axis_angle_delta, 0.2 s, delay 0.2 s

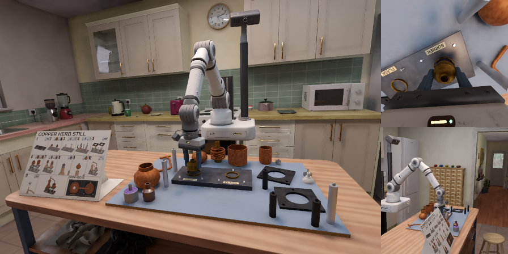R 612 -45 74, -1 0 -100, -33 -95 0, 53. Base. Camera 1360 196 402, -93 -30 -20, -29 95 -7

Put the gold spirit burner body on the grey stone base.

position: -0.1 0.1 -0.4; rotation: -0.25 -0.88 -0.40 0.1; gripper: 4.8
base: 0.0 0.0 0.0
